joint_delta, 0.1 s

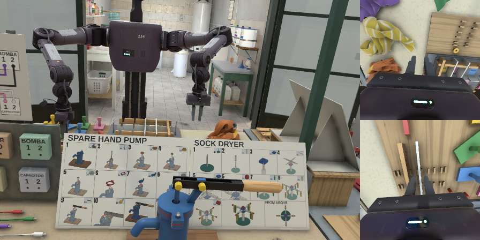R joints 88 47 -113 84 -65 1 37, 512 -296 93, -1 0 -100, -100 0 1, 21. L joints 112 55 -128 98 -69 10 -49, 486 323 194, 0 0 -100, 0 -100 0, 21. Torso joints 833. Base. Camera 1819 78 664, -93 12 -34, 9 99 8

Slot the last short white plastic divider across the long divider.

R496500498496505497494500 L500501500501500500500500 B500500500
